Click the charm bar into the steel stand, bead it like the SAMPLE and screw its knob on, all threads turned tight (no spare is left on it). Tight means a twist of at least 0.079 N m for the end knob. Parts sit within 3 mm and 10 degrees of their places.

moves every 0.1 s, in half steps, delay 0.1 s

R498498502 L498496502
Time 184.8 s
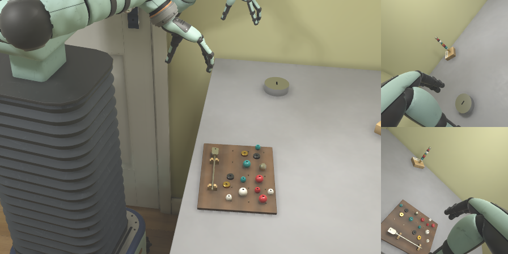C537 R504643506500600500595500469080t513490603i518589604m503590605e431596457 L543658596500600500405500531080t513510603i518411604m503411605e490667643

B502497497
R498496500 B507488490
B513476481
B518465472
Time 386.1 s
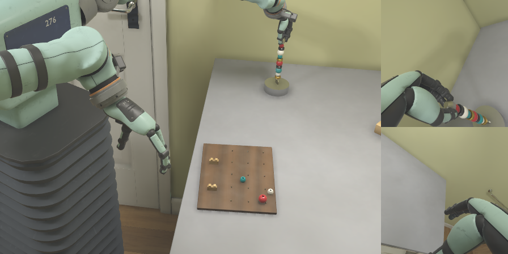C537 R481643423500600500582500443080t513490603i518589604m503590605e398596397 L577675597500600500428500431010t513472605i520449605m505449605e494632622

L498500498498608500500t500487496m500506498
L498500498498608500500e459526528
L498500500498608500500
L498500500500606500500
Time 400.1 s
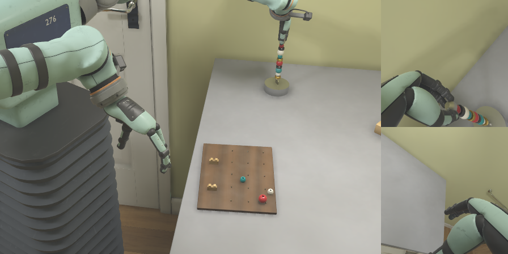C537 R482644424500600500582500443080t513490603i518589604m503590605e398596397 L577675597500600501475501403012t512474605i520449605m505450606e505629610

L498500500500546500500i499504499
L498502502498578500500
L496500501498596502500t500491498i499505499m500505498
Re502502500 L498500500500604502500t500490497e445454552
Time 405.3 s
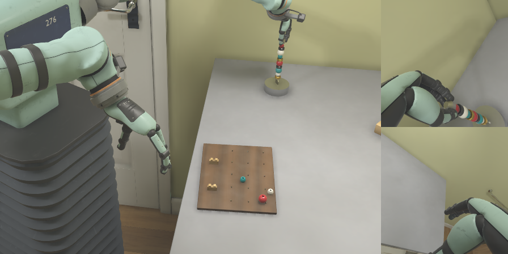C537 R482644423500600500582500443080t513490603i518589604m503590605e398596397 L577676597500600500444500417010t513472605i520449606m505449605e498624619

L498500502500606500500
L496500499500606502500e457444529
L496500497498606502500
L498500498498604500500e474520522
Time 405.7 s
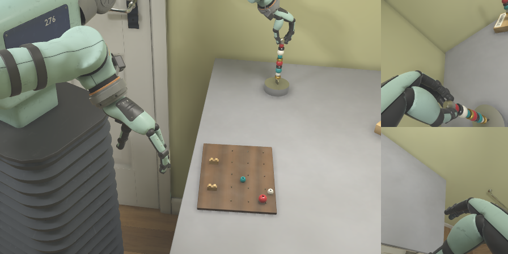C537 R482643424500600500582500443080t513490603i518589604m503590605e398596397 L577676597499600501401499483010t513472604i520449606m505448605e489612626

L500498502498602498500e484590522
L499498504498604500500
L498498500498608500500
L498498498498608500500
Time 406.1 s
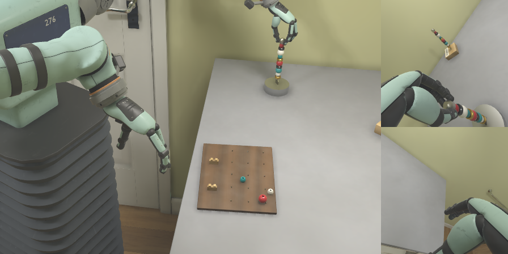C537 R481643424500600500582500443080t513490603i518589604m503590605e398596397 L577675597499600501413499550010t513472604i520449606m505449605e488627628

L498498498498598500500
L497498495498586500500
L497496495500556500500
L497496495500522500500
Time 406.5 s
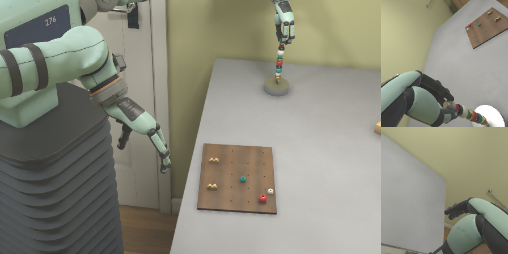C537 R482644424500600500582500443080t513490603i518589604m503590605e398596397 L577676597501600499474501597010t513472605i520450606m505449605e502636613

hold
hold
hold
L496496497t500492498i499505499m500503499
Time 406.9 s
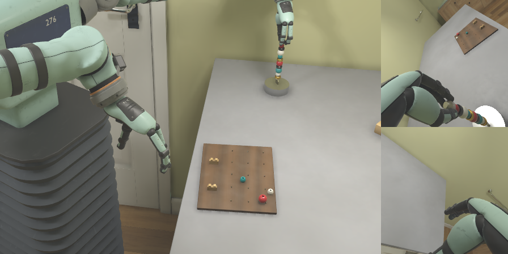C537 R482643424500600500582500443080t513490603i518589604m503590605e398596397 L577676597501600499479501598010t513472605i520450606m505449605e503636612

L496494497500494500500t500498500i500501500m500501500
L498494498500464500500t500501500i500499500m500499500
L496496499500430500500i500498500m500498500
L494496501500408500500t501501500i500497500m500497500
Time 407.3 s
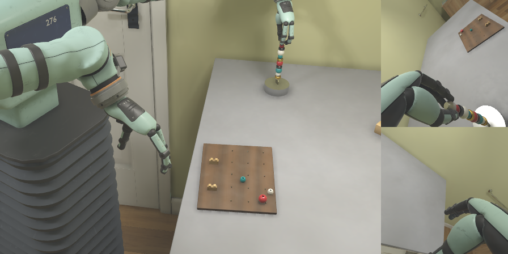C537 R482644423500600500582500443080t513490603i518589604m503590605e398596397 L577675597500600500460500592014t512475605i520449606m505449605e496635620

L496494501500396500500t501501500i500497500m500497500
L498494500500394498500t500503499i500494499m500496500
L499496496498396498500i500496499
L497498493498398498500e507404483
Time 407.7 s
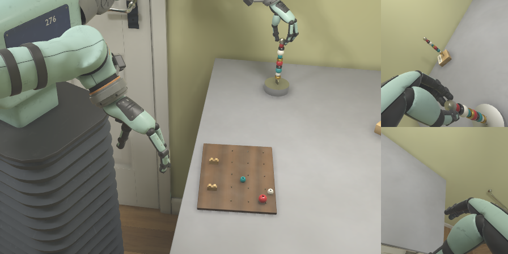C537 R481643424500600500582500443080t513490603i518589604m503590605e398596397 L577675597499600501407499537019t513477605i520444606m505445605e487617628

L496498497498398500500t500501500m501499500
L497496504500394498500i500501500
L499494506503392496500i500501500
L499492504502394498500
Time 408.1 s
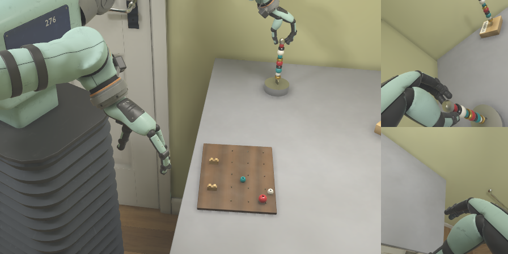C537 R482644423500600500582500443080t513490603i518589604m503590605e398596397 L577676597499600500409499459022t513478604i520443605m505443605e493617623

L500494500502394500500
L499496496502404500500
L497494495502420500500
L496494497504450501500
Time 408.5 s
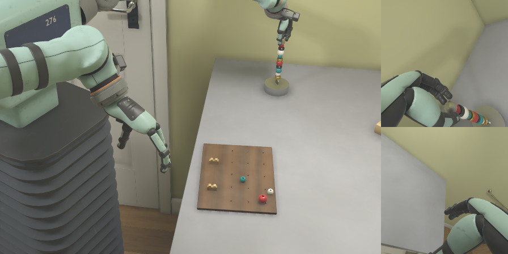C537 R482644424500600500582500443080t513490603i518589604m503590605e398596397 L577676597500600499462499408022t513478604i520444605m506443605e504628613

hold
hold
L494496499500500500500
hold
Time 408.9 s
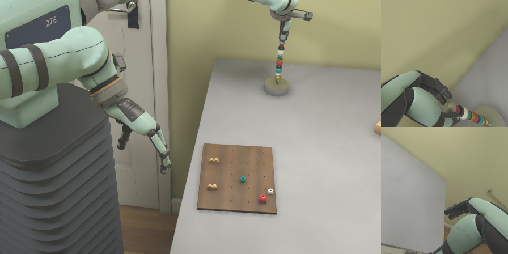C537 R482643424500600500582500443080t513490603i518589604m503590605e398596397 L577675597500600501476501403022t513478604i520444605m506443605e505629610

hold
Lt500498500i500502500m500502500
Lt500495500i500504500m500504500
Li500504500m500504500
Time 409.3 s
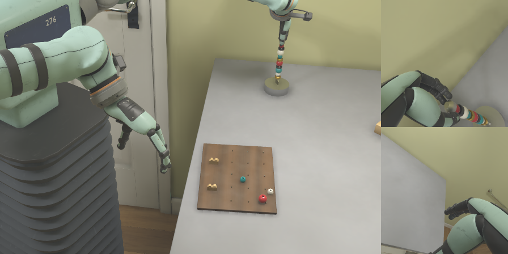C537 R482644423500600500582500443080t513490603i518589604m503590605e398596397 L577675597500600500476500403021t513478604i520444605m506443605e505629610

Lt500496500i500504500m500505500
Lt500496500i500505500m500505500
Lt500501500i500505500m500505500
Lt500496499i499501499m500501499
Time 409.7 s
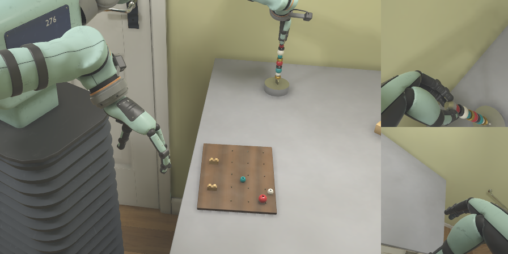C537 R482644424500600500582500443080t513490603i518589604m503590605e398596397 L577675597500600500476500403013t513474605i520449606m506449606e505629610

Lt501491497i499502498m499502498
L496496499500504500500t501487496i499503498m499503498
L496498499500532500500t501489497
L498500502500566500500i499505499m500504498
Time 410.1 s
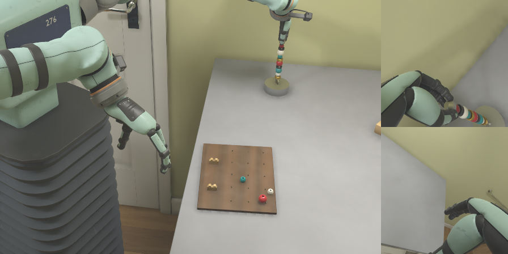C537 R482644423500600500582500443080t513490603i518589604m503590605e398596397 L577675597500600500471500404011t513473604i520449605m505449605e504628613

L496500501500590500500
L496500501498602500500
L498500502498606502500
L498500500500608502500e457436527
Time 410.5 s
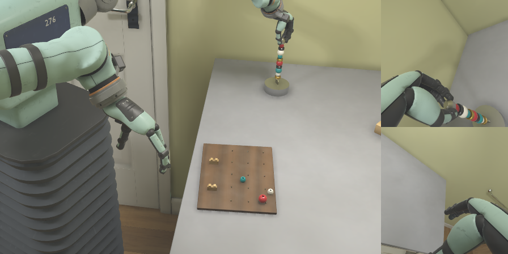C537 R481643424500600500582500443080t513490603i518589604m503590605e398596397 L577676597500600500417500445011t514472604i520448605m505449604e493617624

L496502497498608500500e471460518
L498500498498604500500e476514520
L500498502498602498500e484588524
L500498502498604500500
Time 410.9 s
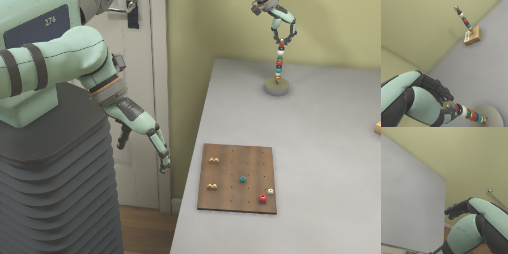C537 R481644423500600500582500443080t513490603i518589604m503590605e398596397 L577676597499600501402499522011t513472604i520449605m505448604e487620628

L498498500498608500500
L496500497498608500500t499491497m500504499
L497498495498600500500
L499498496500586500500
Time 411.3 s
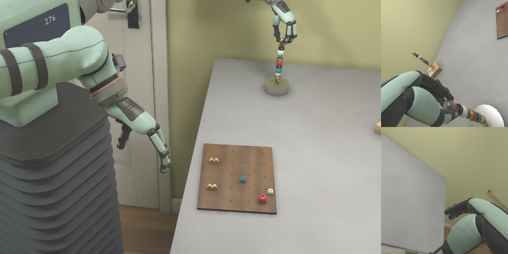C537 R482644424500600500582500443080t513490603i518589604m503590605e398596397 L577676597500600500448500586011t514472604i520449605m505449604e497635619

L497498495500554500500
L496496497500522500500
hold
hold
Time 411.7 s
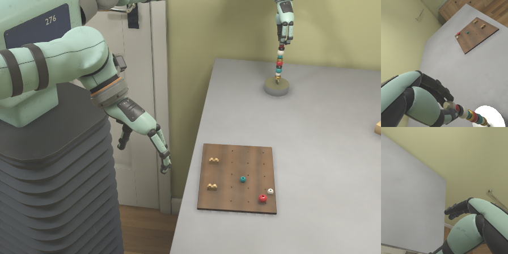C537 R482644424500600500582500443080t513490603i518589604m503590605e398595397 L577676597500600500480501598011t513473604i520450605m505449604e503635611

L496496497t499491497i499503499m500502499
L496496497500494500500t499496499i500501500m500501500
L496494497500462500500t500501500i500499500m500499500
L496494497500428500500i500499500m500499500
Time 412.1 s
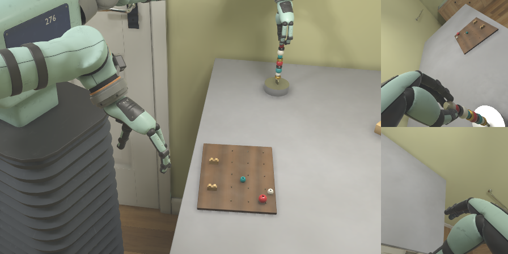C537 R482644424500600500582500443080t513490603i518589604m503590605e398595397 L577676597500600500478500597011t513473604i520449605m505449605e503635612

L496496501500408500500t501501500i500498500m500498500
L496496501500398498500t501501500i500497500m500497500
L496494499500394498500t501502500i500497500m500497500
L496494497498396498500
